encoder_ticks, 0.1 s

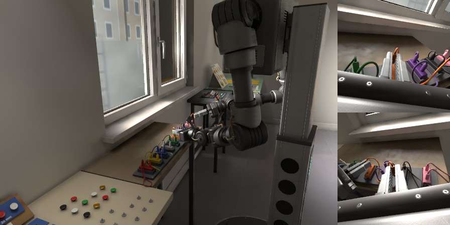R joints -19 22 -27 115 -3 -17 10, 405 -119 857, 79 50 -34, 54 -84 0, 8. L joints -14 0 -37 85 24 10 -1, 441 35 800, 96 -23 -14, -23 -97 0, 8. Torso joints 832. Base. Camera -219 994 1235, 57 -78 -27, -81 -59 -2
1830,2297,1745,3355,2011,1851,2164,8,1891,2045,1623,3018,2322,2157,2032,8,832,0,0,2048

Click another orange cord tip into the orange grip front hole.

1831,2296,1745,3354,2011,1850,2165,0,1895,2043,1625,3004,2321,2165,2036,0,832,0,0,2048
